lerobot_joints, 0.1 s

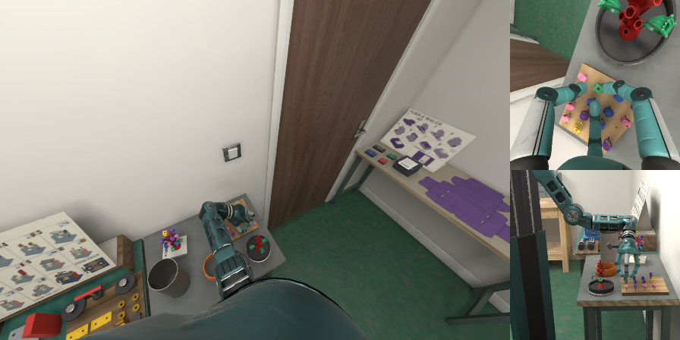R joints -48 24 62 -60 -94 -86, 460 202 76, 20 -28 -94, -64 69 -34, 29, tips 0 -23 152, 20 11 152, -20 11 152. Torso joints 835. Base. Head 20 47. Camera 105 28 880, 64 23 -73, 34 -94 0
{"j1.pos": -47.6, "j2.pos": 23.9, "j3.pos": 62.0, "j4.pos": -59.7, "j5.pos": -94.1, "j6.pos": -85.8, "grip.pos": 20, "thumb_x.pos": 0.0, "thumb_y.pos": -22.5, "thumb_z.pos": 152.1, "index_x.pos": 19.7, "index_y.pos": 11.4, "index_z.pos": 152.0, "middle_x.pos": -19.9, "middle_y.pos": 11.5, "middle_z.pos": 152.3, "t1.pos": 834.9, "forward.pos": 0.0, "left.pos": 0.0, "turn_left.pos": 0.0, "pan.pos": 19.9, "tilt.pos": 46.9}

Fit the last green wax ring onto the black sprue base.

{"j1.pos": -47.1, "j2.pos": 24.1, "j3.pos": 59.0, "j4.pos": -59.5, "j5.pos": -92.2, "j6.pos": -83.6, "grip.pos": 17, "thumb_x.pos": 0.0, "thumb_y.pos": -20.4, "thumb_z.pos": 151.7, "index_x.pos": 16.9, "index_y.pos": 10.0, "index_z.pos": 151.0, "middle_x.pos": -16.8, "middle_y.pos": 9.7, "middle_z.pos": 151.3, "t1.pos": 834.9, "forward.pos": 0.2, "left.pos": 0.0, "turn_left.pos": 0.0, "pan.pos": 20.1, "tilt.pos": 47.0}
